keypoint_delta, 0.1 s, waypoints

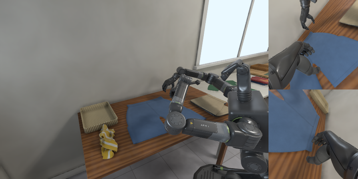R 312 587 1233, -5 98 20, -96 0 -27, 55, tips 15 12 124, 21 82 125, 4 82 125, -12 83 122, -28 85 109. L 306 518 909, 0 100 -1, 11 -1 -99, 56, tips 15 -11 124, 21 -82 125, 4 -83 125, -12 -83 122, -27 -85 109. Base. Camera 701, -2 41 91, 100 5 0

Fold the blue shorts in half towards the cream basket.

R489509507496500498504499502t500500499i500500500m500500499r500500500l500501500 L541516503484500507518500497t500501500i500500500m500500500r500500500l500501500 B500500500
